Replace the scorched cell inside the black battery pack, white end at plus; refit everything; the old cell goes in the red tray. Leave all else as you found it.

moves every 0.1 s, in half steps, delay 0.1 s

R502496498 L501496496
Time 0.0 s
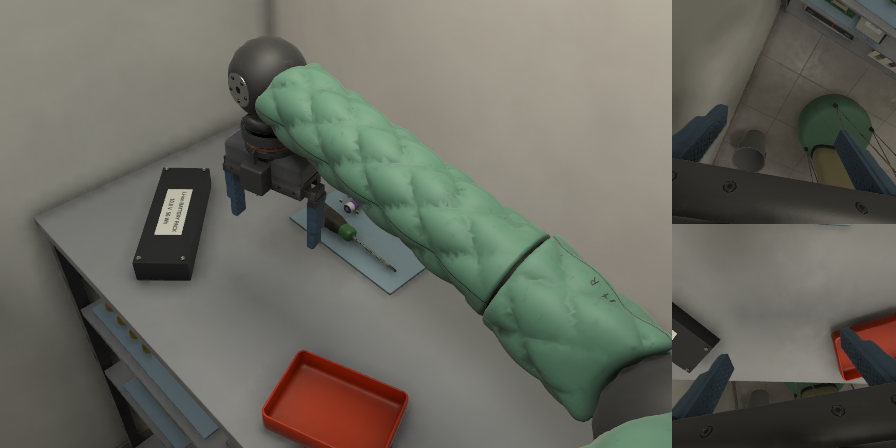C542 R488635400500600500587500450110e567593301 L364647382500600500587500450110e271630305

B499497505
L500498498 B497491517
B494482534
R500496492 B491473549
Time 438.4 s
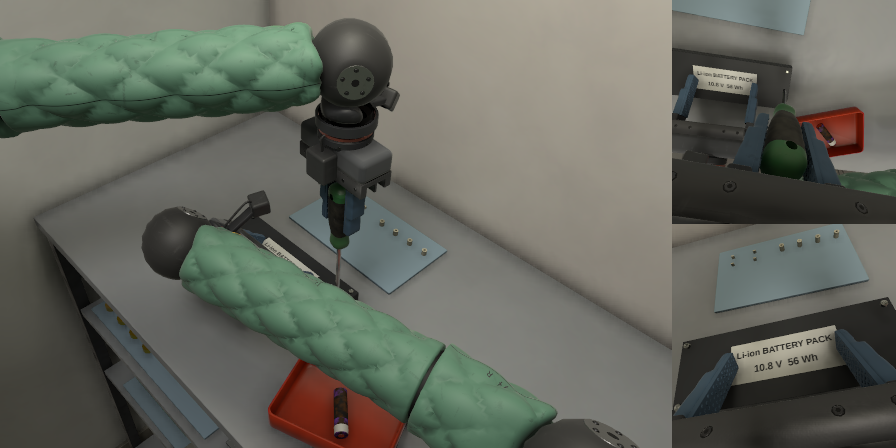C542 R489664413553565554572500430100e561626308 L509627393500600500572500431031e385575367

L480496479500386500500e490534492
L482496481500384500500e492538489
L484496483502386500500e494536489
L485498485500388500500e498538488
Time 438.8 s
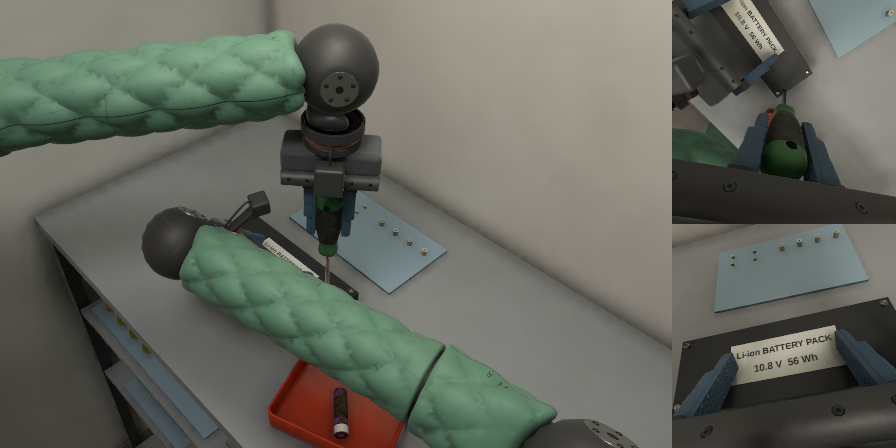C542 R489664413553565554572500430100e561626308 L505627390500600500600500504031e382582365

L487498484500382500500e499542486
L490498488500384500500e503542485
L492498491502382500500e509542484
L495498493500404500500e510536486
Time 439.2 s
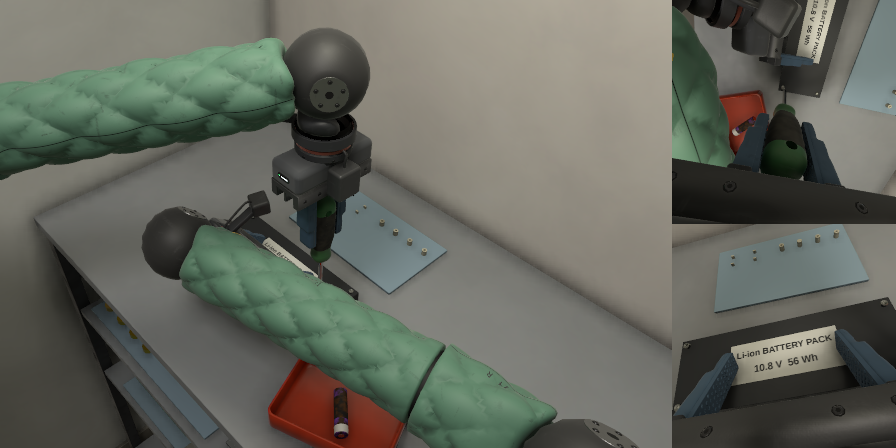C542 R489664413553565554572500430100e561626308 L503627387500600500565500576031e381590363

L497496496500446500500
hold
hold
hold
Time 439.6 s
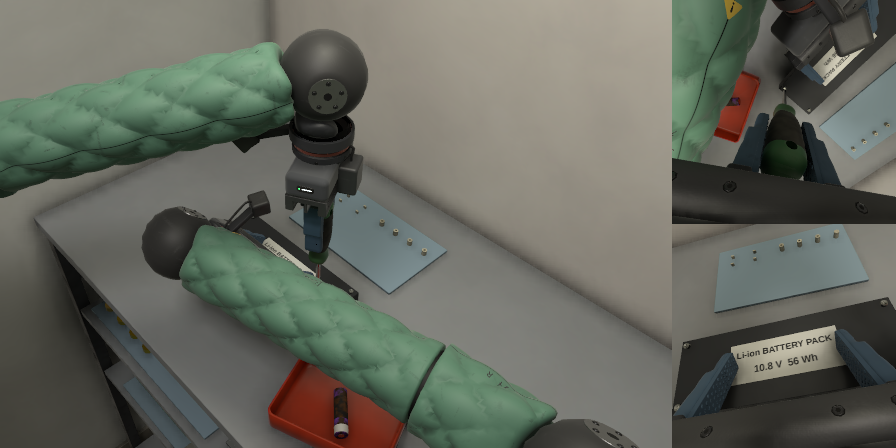C542 R489664413553565554572500430100e561626308 L503627386500600500527500596031e381594361

L497506496
L497516496
L498520498
L498514500500506500500
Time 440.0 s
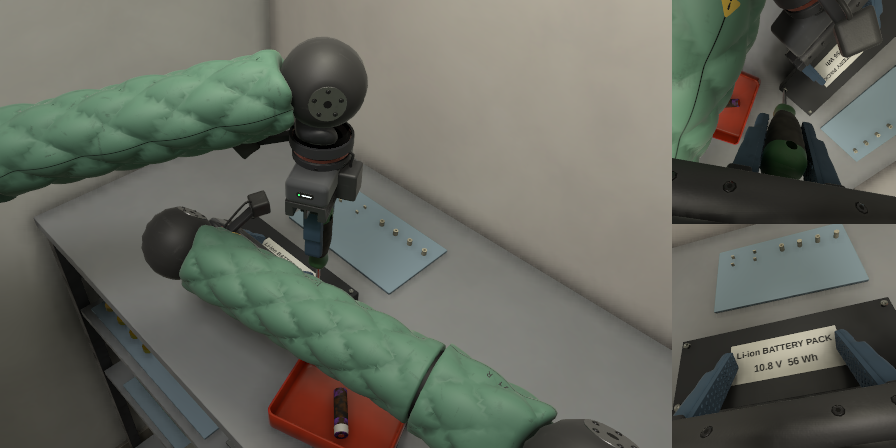C542 R489664413553565554572500430100e561626308 L503630386500600500527500596031e381595360

L498510498500546500500
L496510499502590500500e494472511
L496510501500614500500e490464514
L496510503500618500500e494466513
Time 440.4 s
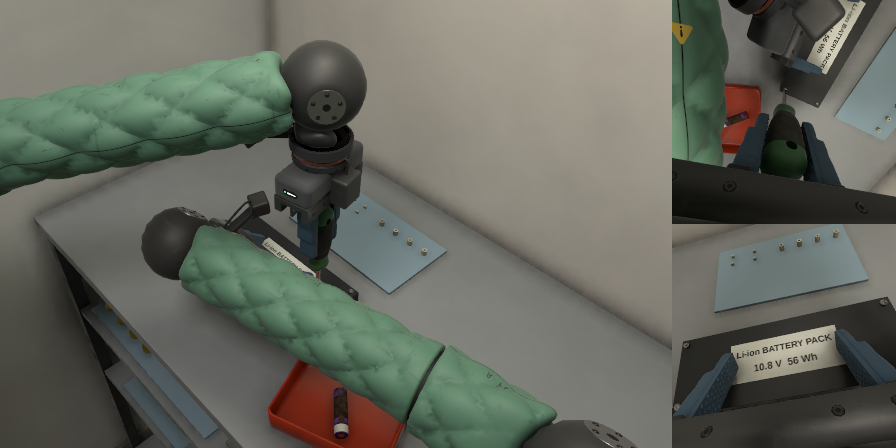C542 R489664413553565554572500430100e561626308 L502630386500600500563500578031e381592361

L498510500500620500500e496468511
L498510500500618500500e498470511
L498510500500622500500e498472509
L496506501500620502500e500472508
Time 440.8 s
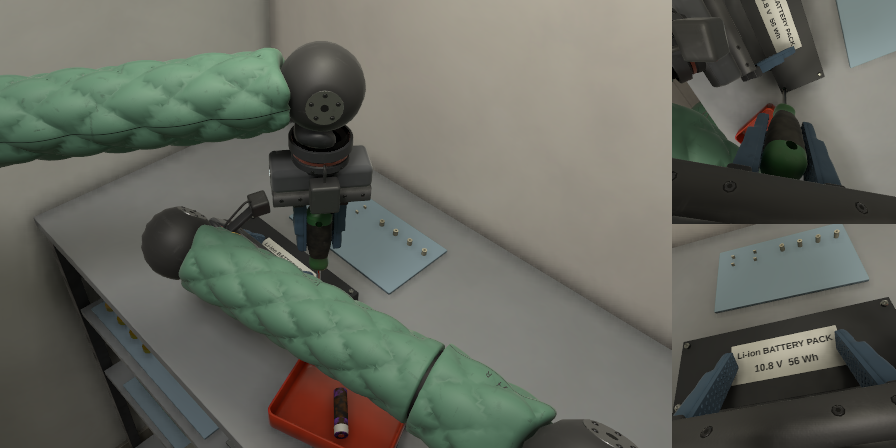C542 R489664413553565554571500430100e561626308 L503631387500600500600500505031e379585364

L498506498502618502500
L498506498502620500500
L498506500500620500500e503474507
L498506500500620500500
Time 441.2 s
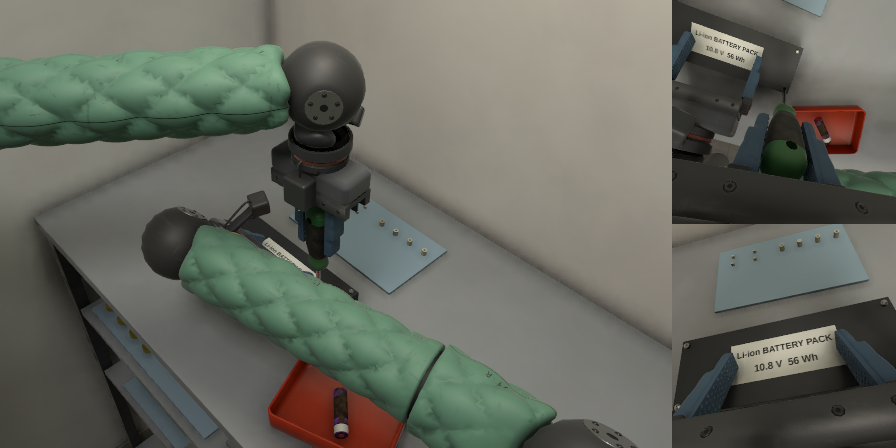C542 R489664413553565554572500430100e561626308 L503631387501600500571499430031e378579366

L500506498502620502500
L499506496502620502500e507478505
L500506498502622500500
L498506498500622500500
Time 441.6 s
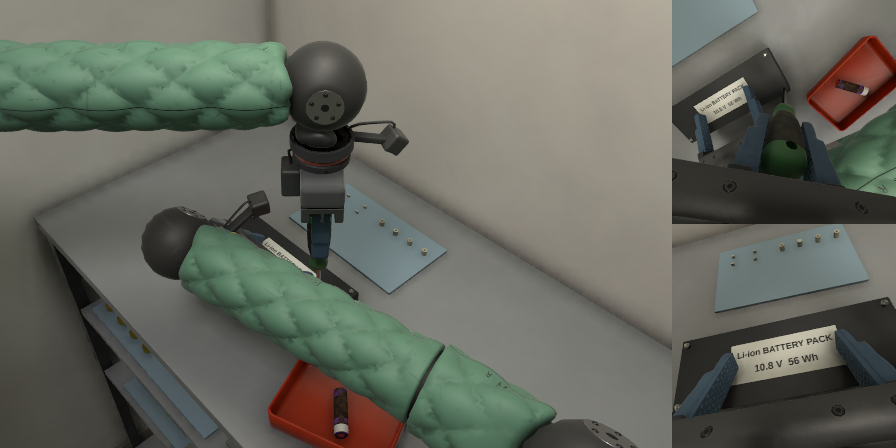C542 R489664413553565554572500430100e561626308 L503631387500600500494500400031e378573367

L500506498500620500500e505484503
L499506496500620500500
L499506496500620500500
L499506496500620500500e509488502
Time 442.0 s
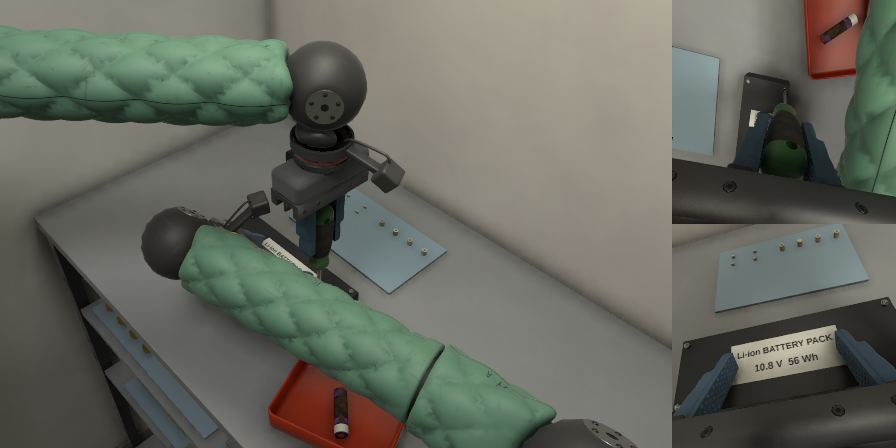C542 R489664413553565554572500430100e561626308 L503631387500600500422500438031e378568368

L497506496500620500500
L497506494500620500500
L497506494500614500500e504490501
L497506496500578502500
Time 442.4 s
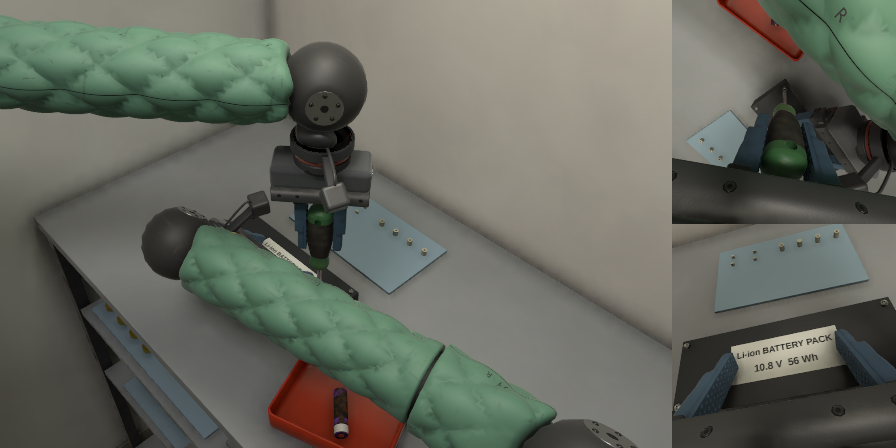C542 R489664413553565554572500430100e561626308 L503631387500600500401500516031e378564369

L497506496498536502500
hold
hold
L495498497
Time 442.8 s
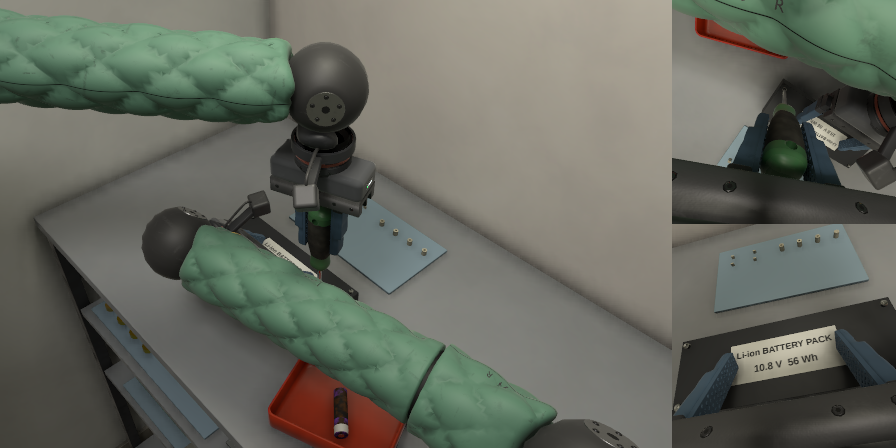C542 R489664413553565554572500430100e561626308 L503631387500600500408500540031e379562369

L495490497498492500500
L496488499498454500500
L498492498500412500500
L498496498502390500500e506520497
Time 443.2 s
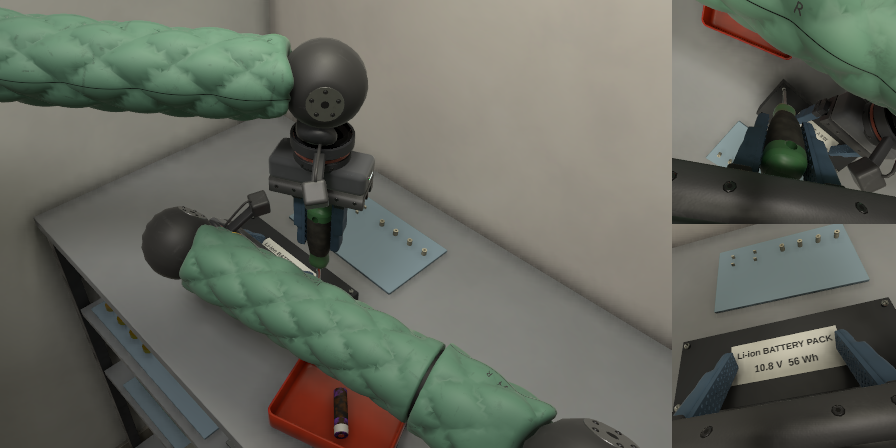C542 R489664413553565554572500430100e561626308 L503630387500600500402500521031e378562369

L498498498500386500500
L498498498500386500500
L498498498500386500500e507522497
L498496500500386500500
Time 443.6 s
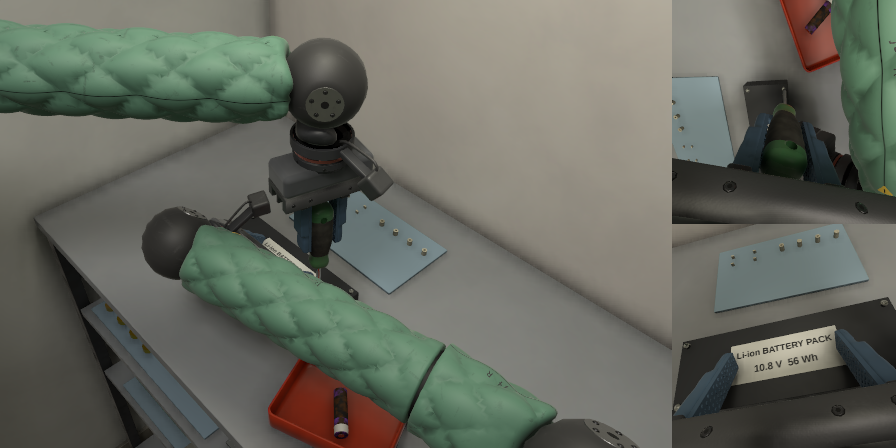C542 R489664413553565554572500430100e561626307 L503630387500600500418500443031e378566369

L498498500500384500500
L498500498500386500500e505526495
L498498498502388500500
L496498499500386500500
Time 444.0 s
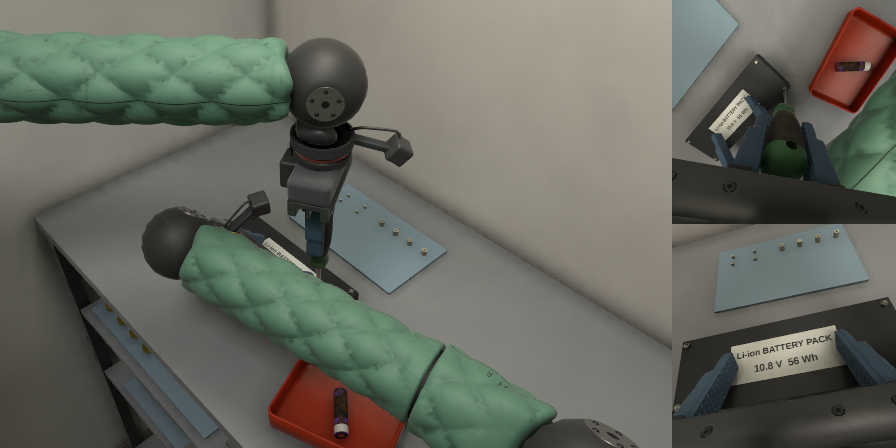C542 R489664413553565554572500430100e561626307 L503630387500600500485500401031e378570368

L497500496500384500500e503528493
L498498498500384500500
L498496498500384500500
L497498496500386500500
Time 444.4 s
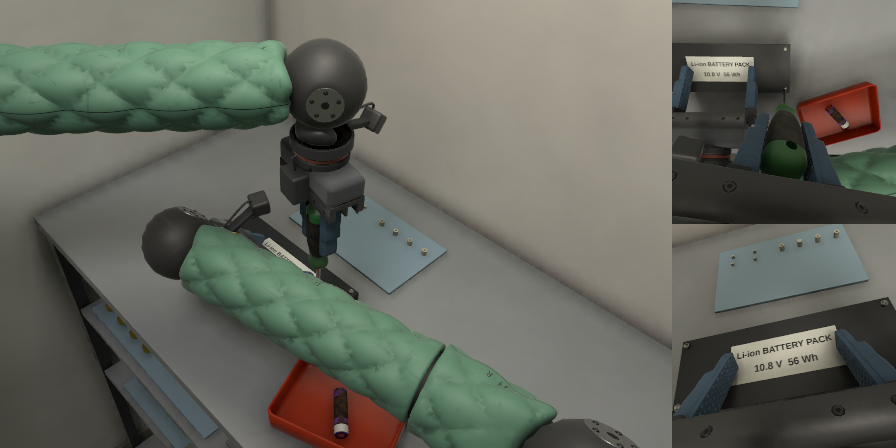C542 R489664413553565554572500430100e561626307 L503630387500600500569500428031e378576367

L495498497502384500500e507530493
L497498496502386500500
L498498498500384500500e506530491
L498498498500384498500
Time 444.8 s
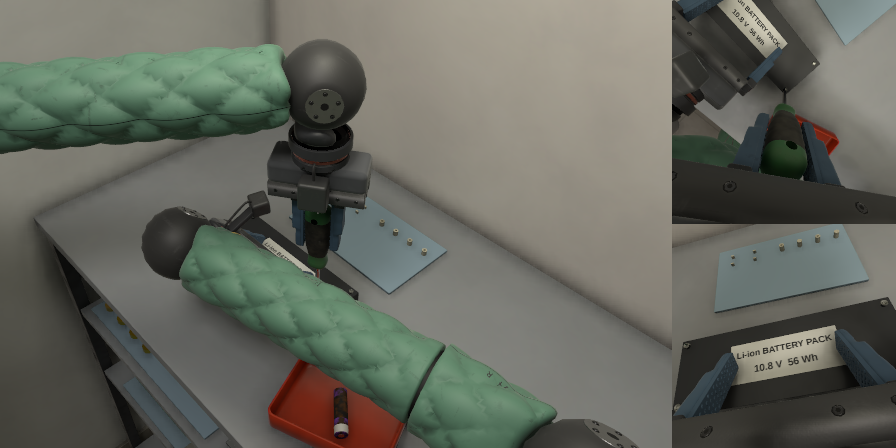C542 R489664413553565554572500430100e561626308 L502630387500600500600500492031e378580365

L498498498500382500500
L497500496500378500500e510542486
L499500496500382500500
L498504498502396500500e510534488
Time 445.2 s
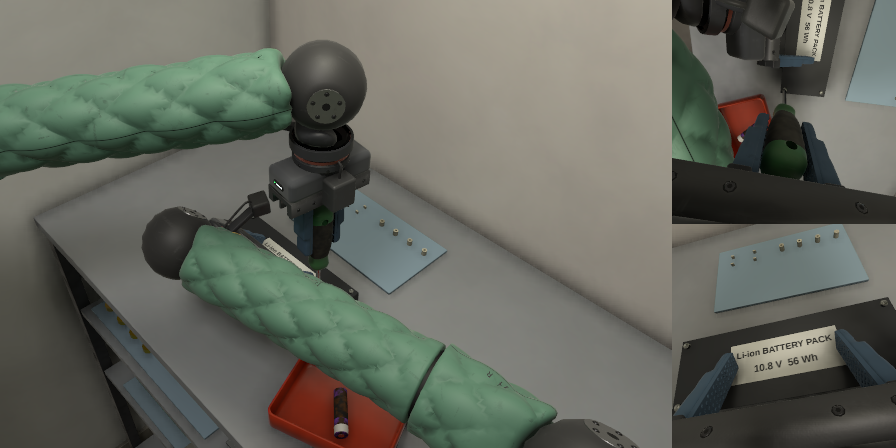C542 R489664413553565554572500430100e561626307 L503630387500600500573500569031e380588363

L497510496502426500500
L496506499500508502500
L496506499500578502500
L496506501500614502500e498464513
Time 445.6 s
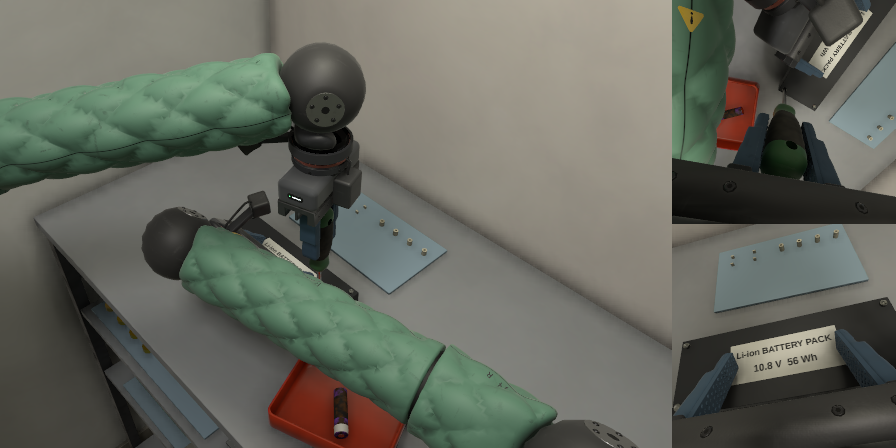C542 R489664413553565554572500430100e561626308 L503631386501600500553499585031e380592361

L496506501500618502500
L496506501500620502500
L496506501500620502500e502466512
L498506498502618502500
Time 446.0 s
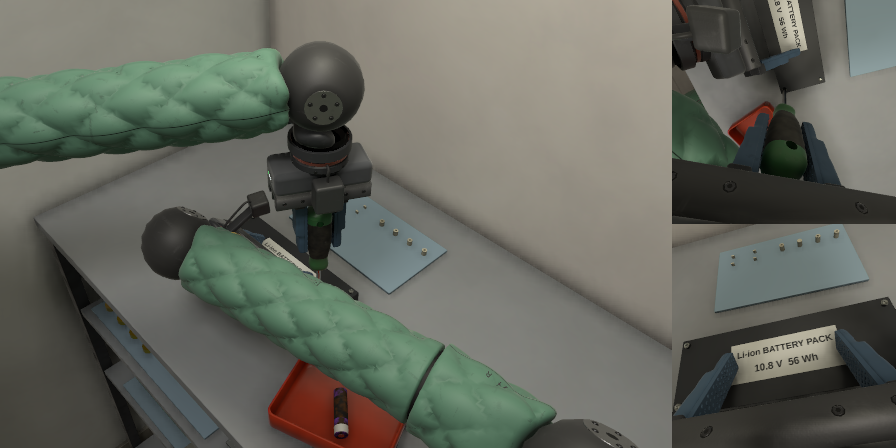C542 R489664413553565554572500430100e561626308 L503631387501600500598499519031e379585364

L498506498502620502500
L498506498502622502500e506470509
L498506500500618502500
L498506500500620502500
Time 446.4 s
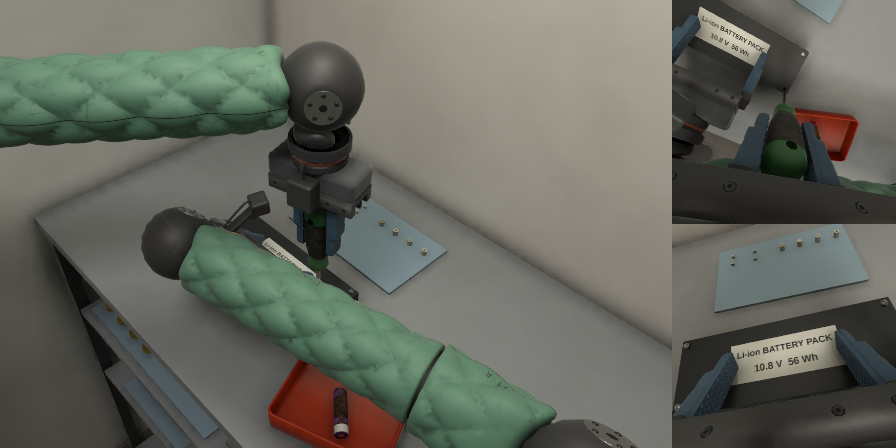C542 R489664413553565554572500430100e561626308 L503631387501600500580499440031e378578366

L500506498500620502500e507478505
L500506498500620500500
L500506498502620500500e507478505
L498506498500618500500
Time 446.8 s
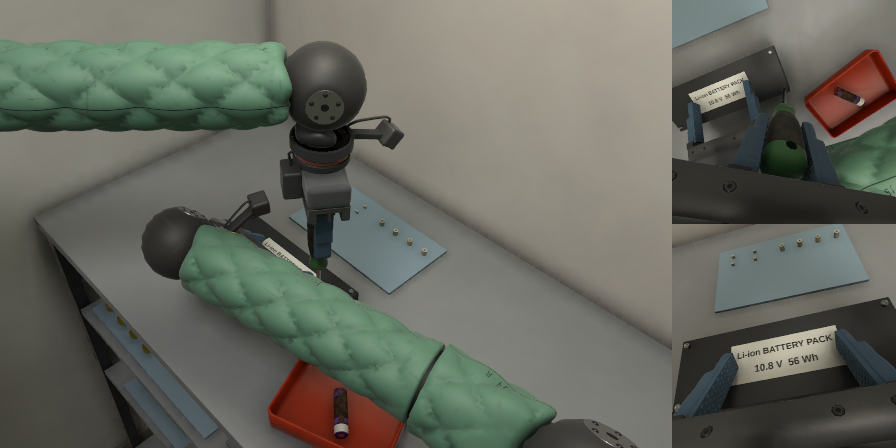C542 R489664413553565554572500430100e561626308 L503631387500600500510500400031e378572367

L500506498500618500500
L499506496500620500500e507486503
L499506496500622500500
L497506496500620500500e507484503
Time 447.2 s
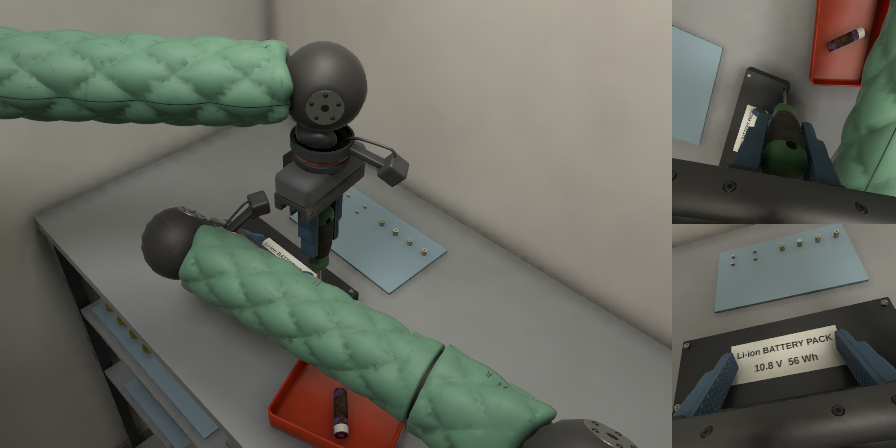C542 R489664413553565554572500430100e561626308 L503631387500600500433500426031e378568368

L497506496500622500500
L497506496500618500500
L497506496500618502500e511490502
L497506496500610502500
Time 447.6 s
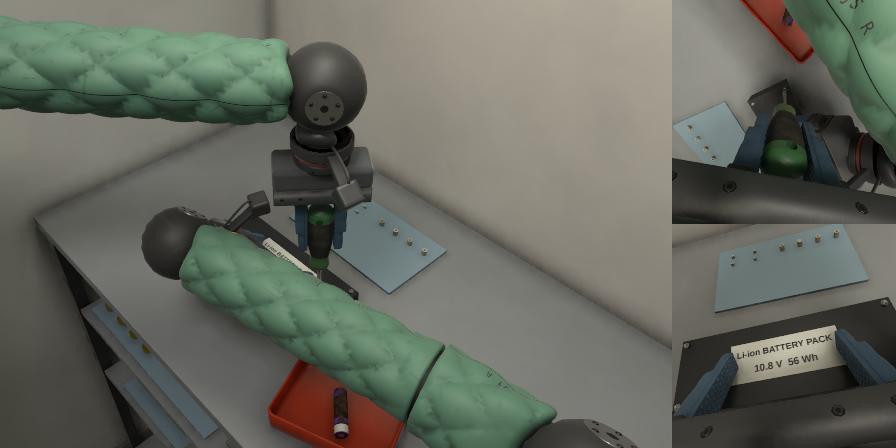C542 R489664413553565554572500430100e561626307 L503631387500600500400500499031e378564369

L497506496500570500500
hold
hold
hold
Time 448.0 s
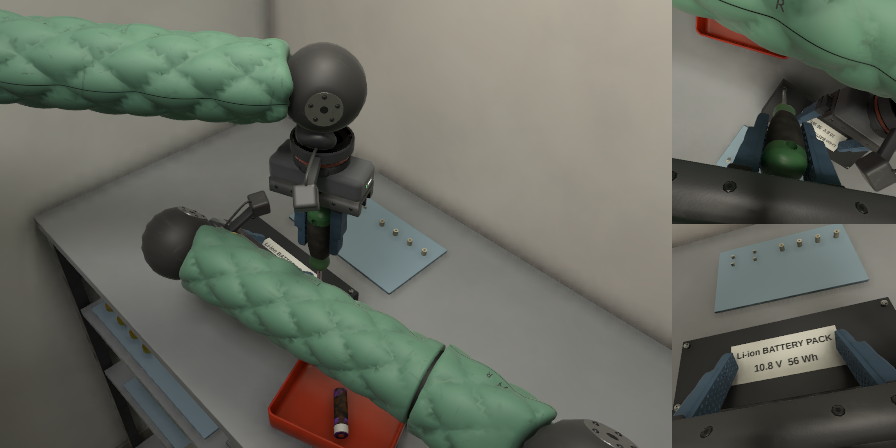C542 R489664413553565554572500430100e561626308 L503631387500600500408500539031e378562369

L497498496
L497490496500496502500
L498490498498458502500e510500500
L500492498500414500500e508508499
L498496498500390500500e504518497
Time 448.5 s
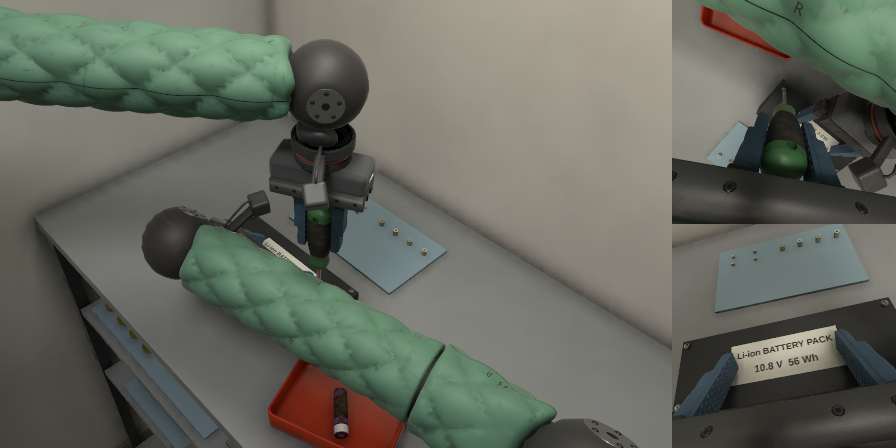C542 R489664413553565554572500430100e561626308 L503630387500600500402500521031e379561369

L498496498500384500500
L498498498500386500500
L498498500500386500500e503524495
L498498500502386500500
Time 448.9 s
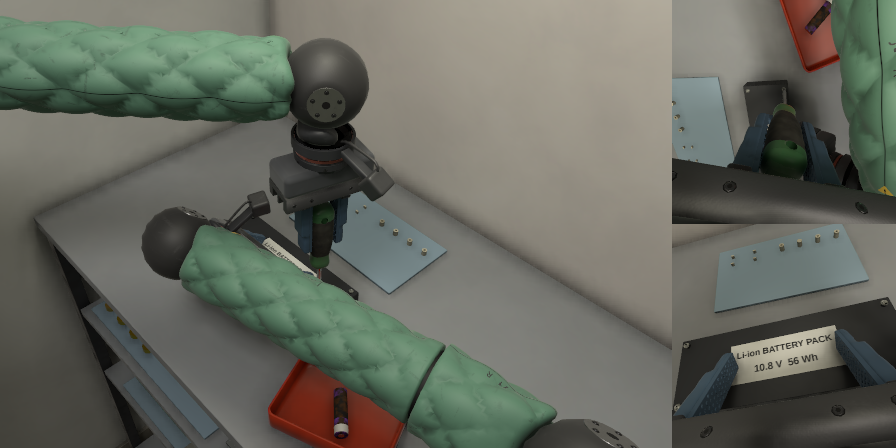C542 R489664413553565554572500430100e561626308 L503630387500600500417500444031e379565369

L498496500502384500500e501520496
L497500496500384500500
L496498499500384500500
L496498499500384500500e505526495
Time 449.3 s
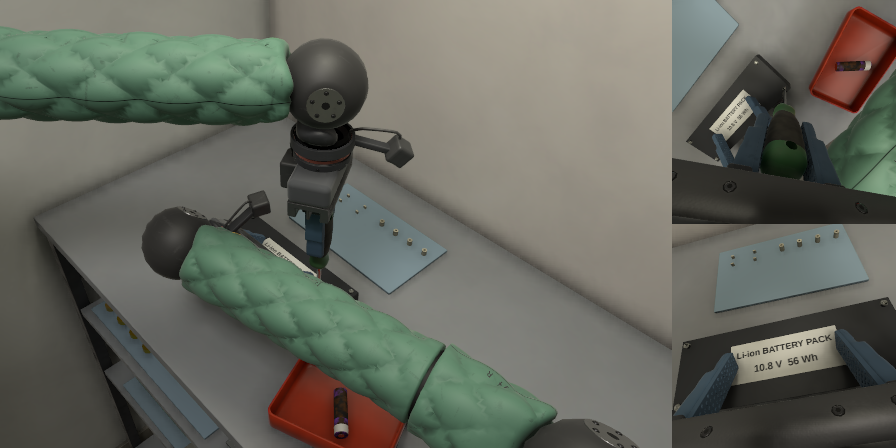C542 R489664413553565554572500430100e561626307 L503630387500600500485500401031e378568368

L496498499500386500500
L498498498500386498500
L498498498500386498500e505530493
L498498498502384500500
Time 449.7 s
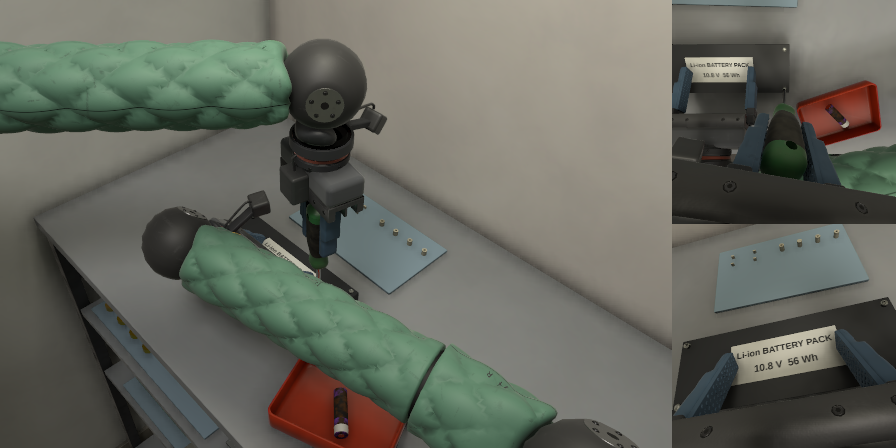C542 R489664413553565554572500430100e561626308 L503630387500600500562500421031e378574367

L497498496500386500500
L497500496500388500500e509532492
L497498496500384500500
L497498496500386500500
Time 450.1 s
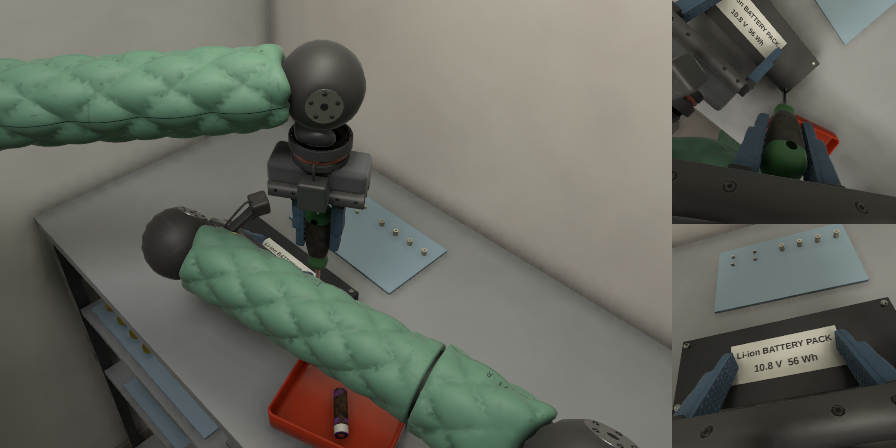C542 R489664413553565554572500430100e561626308 L503630387500600500600500491031e378579366

L497498496500386500500e508532490
L498498498500382500500
L498498498502384500500
L497506496502392500500e512538486
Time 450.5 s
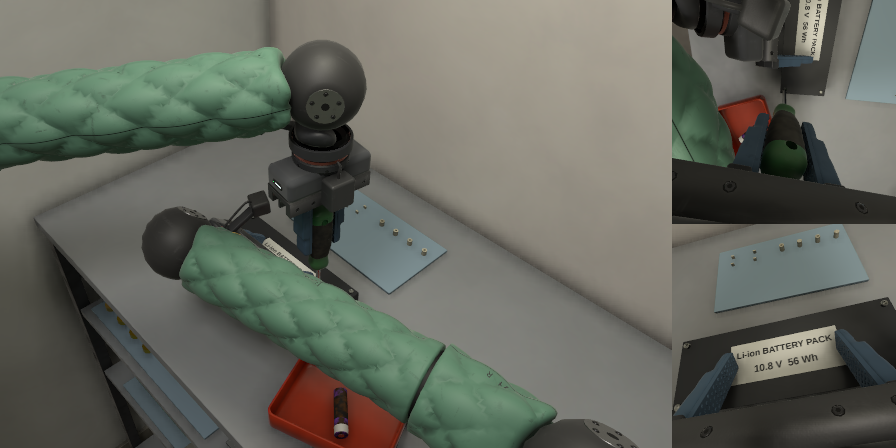C542 R489664413553565554572500430100e561626308 L503630387500600500574500567031e379585364

L497510496500420500500
L496508499500500502500
L496508499500572502500
L496508501498610502500e500468512
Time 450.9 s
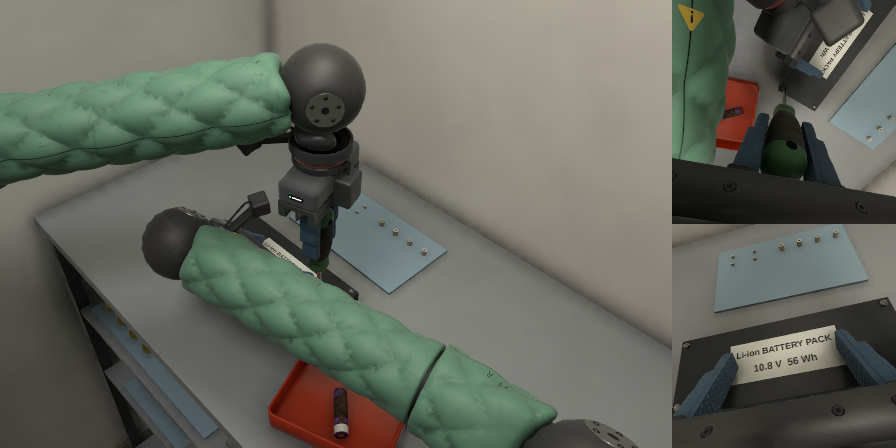C542 R489664413553565554572500430100e561625307 L503631386501600501551499586031e380590362

L496508501500620502500e501462514
L496508501500620502500e502466512
L498508500500620502500e504470509
L498508500500620502500e506470509
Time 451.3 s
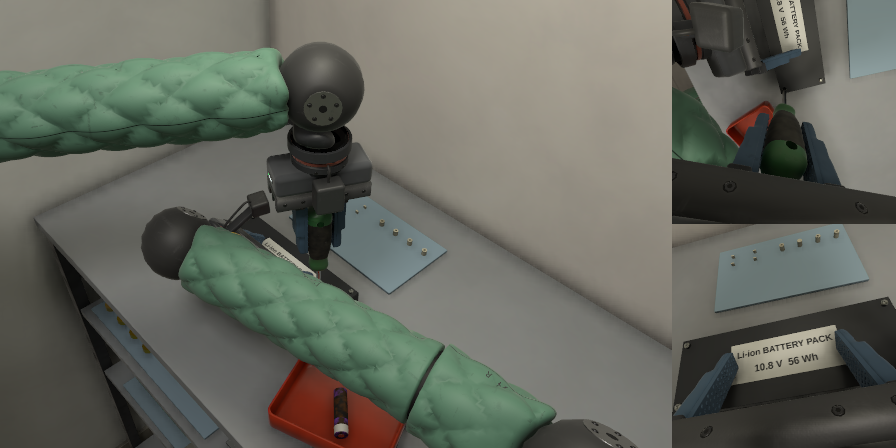C542 R489664413553565554572500430100e561626308 L503631387501600499598499522031e378583365

L498508498502620502500e503472507
L498508498502620500500e501478506
L498508498502620500500e503480506
L498508500500620502500e505478505
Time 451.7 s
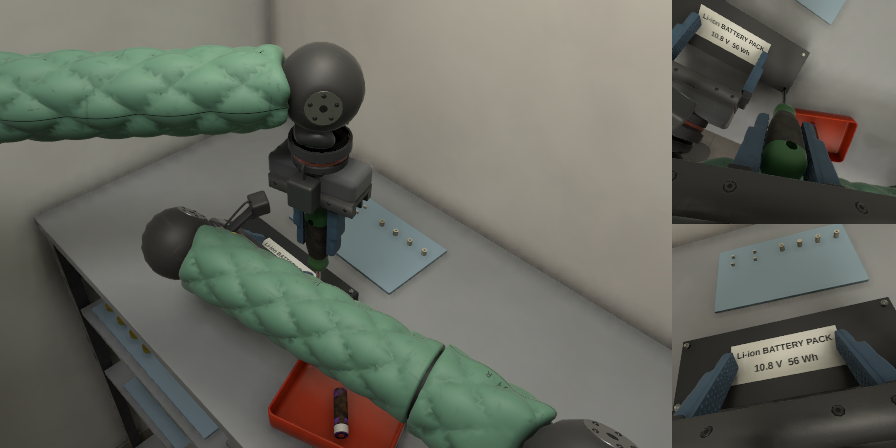C542 R489664413553565554572500430100e561626308 L503631387501600500582499442031e378576366

L500508500500620502500e507478505
L500508498502620502500e509482504
L500508498502622500500e509482504
L500508498500618500500e507484503
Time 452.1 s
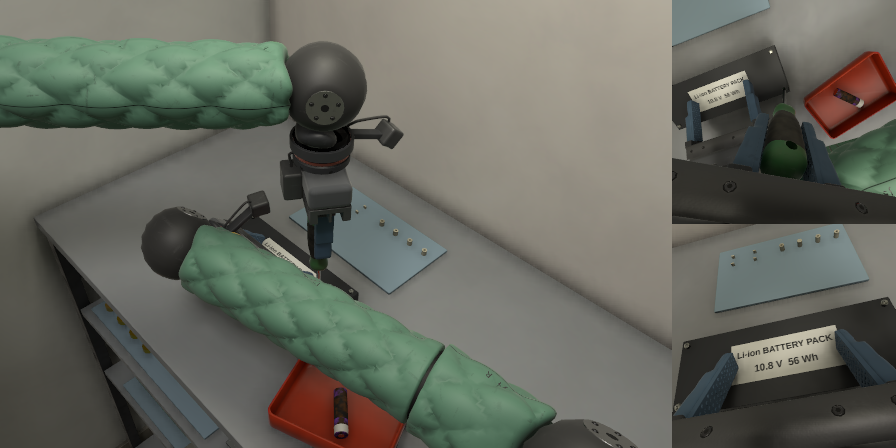C542 R489664413553565554572500430100e561626308 L503631387500600500512500401031e378571368

L500508498500620500500e507486503
L499508496500622500500e509488502
L499508496500620500500e504492501
L497508496500620500500e504490501
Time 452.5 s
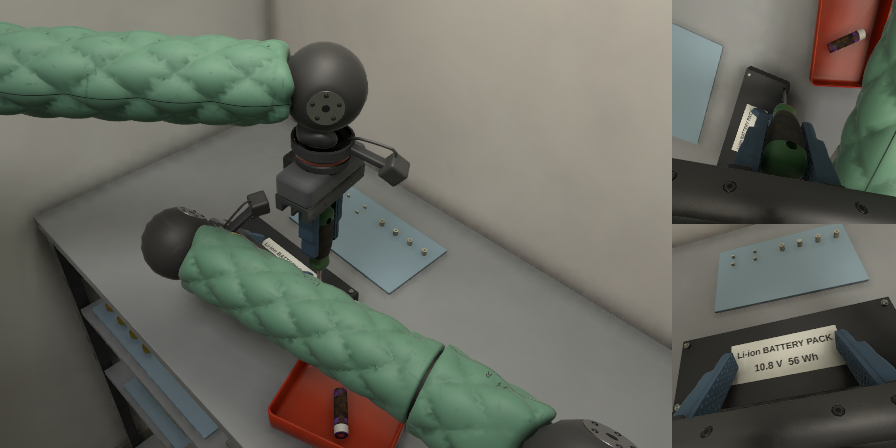C542 R489664413553565554572500430100e561626308 L503631387500600500435500424031e379566369

L497508496500622500500e504492501
L497508496500618500500e504492501
L497508496500618500500e506494501
L497508496500614500500e506494501
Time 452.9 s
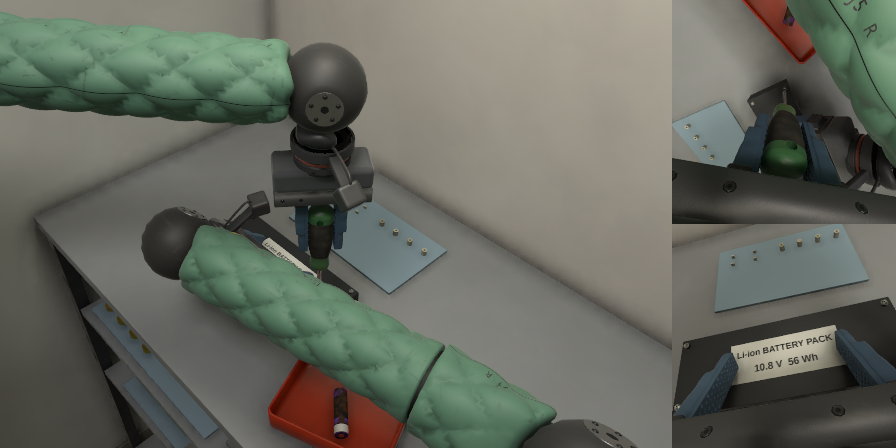C542 R489664413553565554572500430100e561626308 L503631387500600500400500497031e379563369

L497508496500574502500
L497508496500530502500
hold
hold
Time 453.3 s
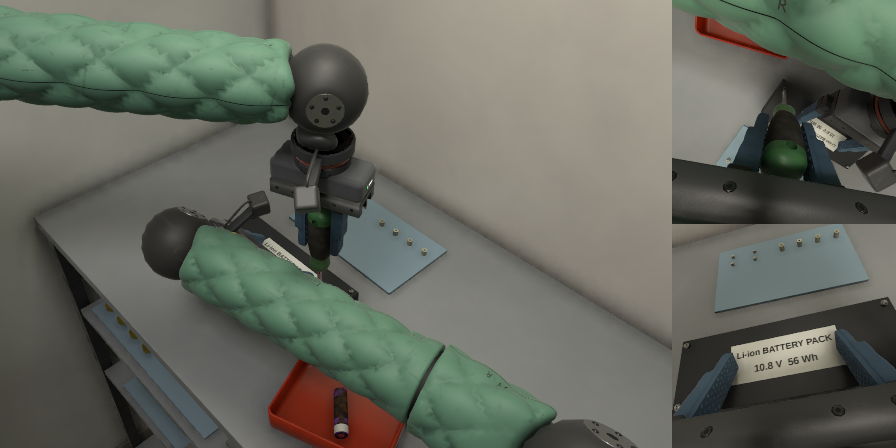C542 R489664413553565554572500430100e561626308 L503631386500600501408500539031e379560370

L496498499498502500500
L496490499498494500500
L498490498498456500500
L500492498500414500500
